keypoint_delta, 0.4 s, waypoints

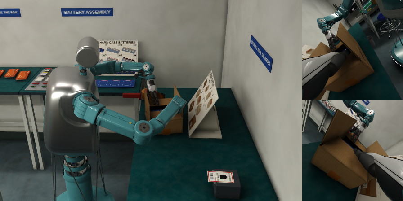R 111 976 1675, 0 100 9, -5 -9 99, 30, tips 55 104 74, 27 143 97, 4 154 101. L -10 980 1969, 0 100 -1, -31 1 95, 31, tips 56 -104 74, 26 -143 98, 4 -156 99. Base. Camera 1066, -1 45 90, 100 1 0

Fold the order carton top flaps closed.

R511535554494497571488474556m500498501 L501501500501499497498500506t500500500i500498497m500504505 B500500500
